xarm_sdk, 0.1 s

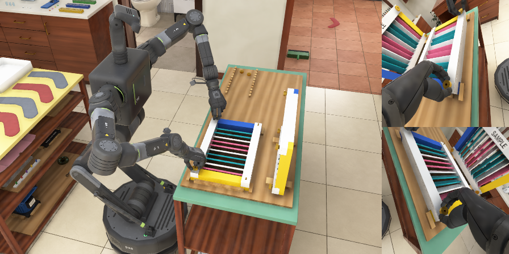R 383 -188 79, 0 0 -100, 78 63 0, 18, tips 16 32 124, 24 64 125, 7 65 125, -10 42 56, -22 41 51. L 383 193 80, 0 0 -100, -57 82 0, 18, tips 15 -30 124, 24 -63 125, 6 -64 125, -10 -42 56, -22 -42 51. Base. Camera 697 -1221 1171, -23 74 -63, 96 28 -3
right.set_servo_cartesian([382.7, -187.9, 78.6, -179.9, -0.1, 128.7])
right.set_gripper_position(157)
right.move_thumb(15.9, 31.8, 123.7)
right.move_index(24.2, 63.7, 124.5)
right.move_middle(6.7, 65.4, 125.2)
right.move_ring(-10.3, 42.0, 56.2)
right.move_little(-21.8, 41.5, 50.9)
left.set_servo_cartesian([383.4, 192.9, 80.2, 179.9, -0.1, -145.3])
left.set_gripper_position(161)
left.move_thumb(15.5, -30.5, 124.1)
left.move_index(23.7, -63.1, 124.8)
left.move_middle(5.8, -64.3, 125.2)
left.move_ring(-10.4, -42.2, 56.0)
left.move_little(-21.8, -41.6, 51.0)
base.move(0.0, 0.0, 0.0)

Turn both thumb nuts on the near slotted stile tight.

right.set_servo_cartesian([384.2, -189.4, 78.9, -180.0, 0.4, 117.7])
right.set_gripper_position(21)
right.move_thumb(16.2, 48.9, 117.7)
right.move_index(22.6, 55.6, 121.8)
right.move_middle(6.1, 54.4, 120.9)
right.move_ring(-10.1, 43.3, 55.6)
right.move_little(-21.7, 42.2, 51.0)
left.set_servo_cartesian([385.5, 192.3, 80.5, 179.8, 0.4, -156.3])
left.set_gripper_position(29)
left.move_thumb(15.5, -50.5, 117.0)
left.move_index(22.7, -55.9, 122.8)
left.move_middle(5.8, -54.3, 121.2)
left.move_ring(-10.6, -42.1, 56.0)
left.move_little(-21.2, -41.2, 51.3)
